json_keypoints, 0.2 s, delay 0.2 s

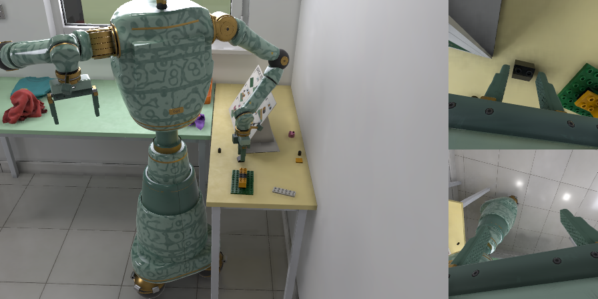R 361 -391 527, 1 1 -100, 0 -100 -1, 110. L 122 314 29, -1 0 -100, 97 -24 -1, 42. Base. Camera 1621 -495 1233, -74 36 -57, 42 91 2
{"right": {"points": [360.3, -391.5, 647.2, 360.9, -325.9, 527.5, 361.1, -455.9, 526.9]}, "left": {"points": [122.5, 313.9, 149.4, 152.0, 306.7, 29.2, 91.4, 321.3, 29.6]}, "base": [0.0, 0.0, 0.000]}

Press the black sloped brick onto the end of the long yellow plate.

{"right": {"points": [360.4, -391.4, 647.4, 361.1, -325.8, 527.8, 361.3, -455.8, 527.1]}, "left": {"points": [122.3, 314.2, 137.3, 131.1, 312.0, 17.2, 111.6, 316.7, 17.4]}, "base": [-0.1, 0.1, 0.000]}
